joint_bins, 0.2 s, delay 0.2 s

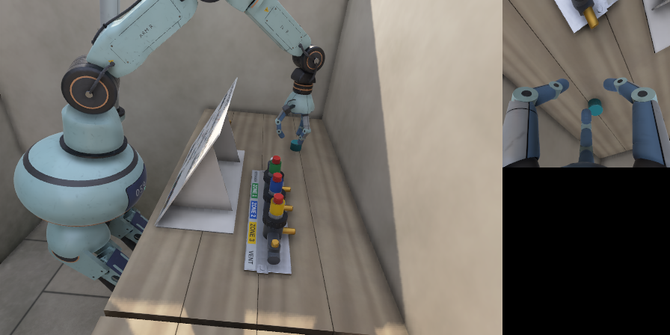R joints -19 33 85 -4 54 -96, 513 183 101, -1 -1 -100, -46 89 0, 60, tips 0 -38 146, 33 19 147, -33 19 146. Torso joints 234. Base. Camera 370 -713 521, 1 85 -53, 100 4 8

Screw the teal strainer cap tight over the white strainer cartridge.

120 145 104 127 135 118 108 128 128 128 128 128 128 128 128 128 128 128 128 128
